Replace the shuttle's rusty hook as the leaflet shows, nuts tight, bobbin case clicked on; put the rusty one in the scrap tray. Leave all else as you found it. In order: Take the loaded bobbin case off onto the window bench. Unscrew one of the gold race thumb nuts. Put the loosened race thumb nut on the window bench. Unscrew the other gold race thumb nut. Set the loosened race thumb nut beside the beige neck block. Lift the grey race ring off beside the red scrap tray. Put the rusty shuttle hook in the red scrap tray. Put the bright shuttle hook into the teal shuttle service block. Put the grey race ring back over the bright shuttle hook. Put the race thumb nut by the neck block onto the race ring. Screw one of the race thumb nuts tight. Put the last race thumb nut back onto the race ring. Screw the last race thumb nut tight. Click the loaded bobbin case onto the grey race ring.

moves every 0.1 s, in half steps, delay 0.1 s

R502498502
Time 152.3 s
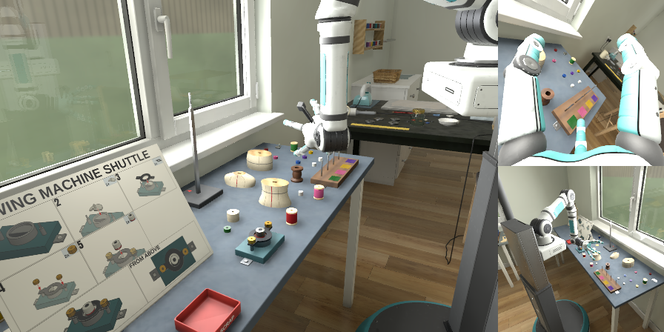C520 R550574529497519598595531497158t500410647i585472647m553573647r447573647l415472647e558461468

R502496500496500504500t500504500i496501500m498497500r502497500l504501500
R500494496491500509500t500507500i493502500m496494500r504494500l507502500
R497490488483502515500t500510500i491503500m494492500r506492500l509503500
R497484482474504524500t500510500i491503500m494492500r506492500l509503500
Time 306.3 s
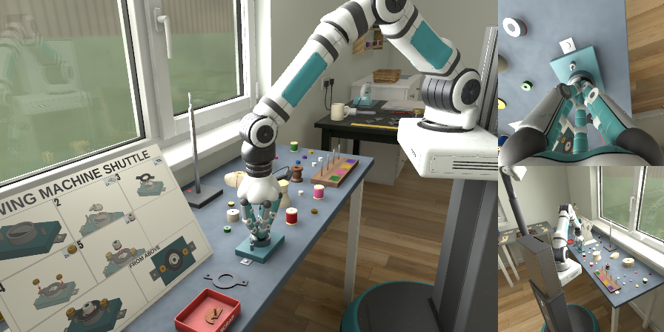C520 R504613444500600500474500403003t500492649i508498651m505508651r493508649l491498651e576485475

Rt500499500i502499498m504505500r500501500l498499498
Rt500497500i504499499m503505498r499502500l496499499
R502498502t500493499i506498499m503504496r498504499l494499499
R502494502t500492498i507498499m503504496r497506498l493498498
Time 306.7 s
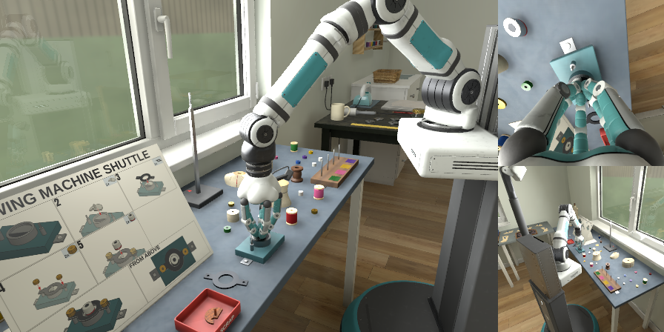C520 R504613444500600500474500403008t500490649i510497648m507511651r492510649l489497649e576485475

R502490502t500491499i508497500m504505498r495507499l492497499
R502482502t500491499i510497500m506507499r494508499l491497499
R502474500t500490500i510496500m506508500r493509500l491496500
R502464500t500490500i510496500m507509500r493509500l490496500
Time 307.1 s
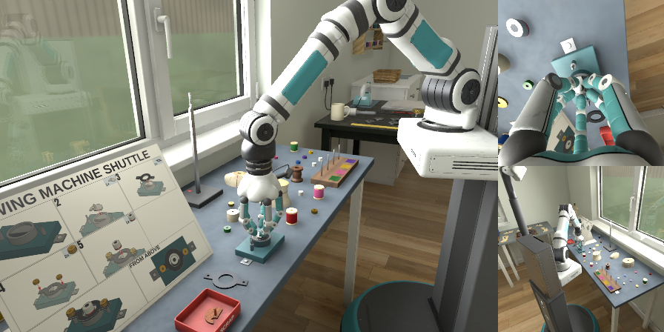C520 R504611444500600500474500403024t500480647i519494647m511516647r488517647l481494647e577484475

R502460502t500489500i511496500m507509500r493510500l489496500
R502466502t500489500i511496500m507509500r493510500l489496500
R502476502t500489500i512496500m507509500r493510500l488496500
Rt500489500i512496500m507510500r493510500l488496500
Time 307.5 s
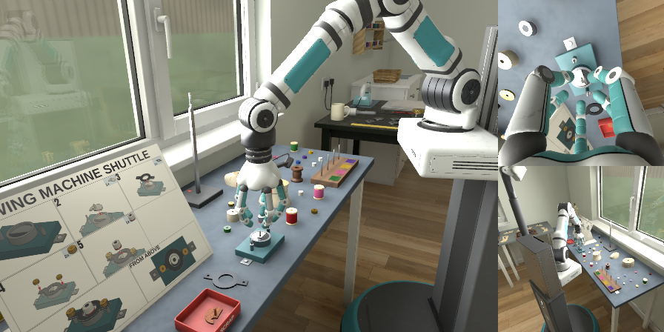C520 R504604444500600500474500403050t500467647i531490647m519526646r480527646l469490646e580480476

Rt500489500i511497500m507510500r493509500l489497500
Rm505507500r496506500l493498500
Rr498502500
hold
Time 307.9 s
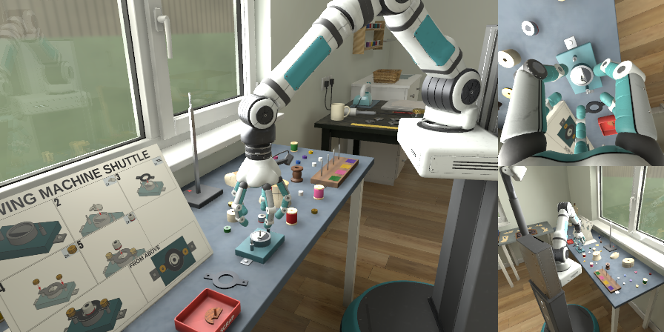C520 R504603444500600500474500403076t500454647i543486647m526537647r472538647l457486647e580480477

hold
R495498490
R486498475
R473500454
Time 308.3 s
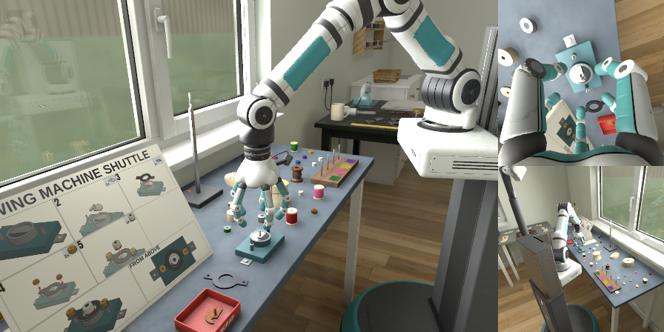C520 R503603442500600500474500403079t500453647i545486647m527538647r472538647l456486647e580480476

R459502437500502500500
R455504425500504500500
R452502421500504500500
R452502423498504502500
